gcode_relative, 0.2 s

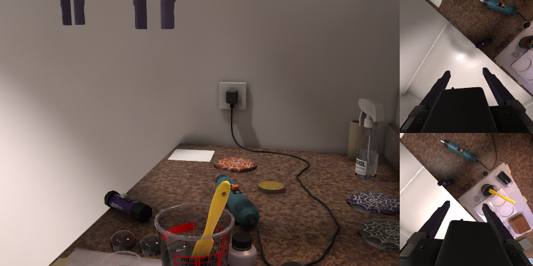R 285 -288 371, 0 0 -100, 0 -100 0, 80. L 241 -15 379, 0 0 -100, 0 -100 0, 80. Camera 0 -880 359, 51 82 -24, 85 -53 0

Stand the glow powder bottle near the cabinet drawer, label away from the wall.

T1 G91 G1 X0.1 Y0.0 Z-6.1
T2 G91 G1 X0.0 Y-0.1 Z-6.1
